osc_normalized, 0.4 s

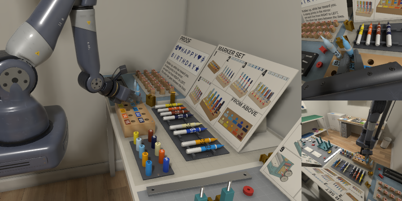R 444 172 77, 79 35 -51, 41 -91 0, 14. Base. Camera 247 -653 441, 27 87 -41, 96 -29 2

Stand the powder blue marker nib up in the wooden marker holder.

[0.001, -0.003, 0.000, 0.000, -0.005, 0.000, 0.53, 0.000, 0.000, 0.000]
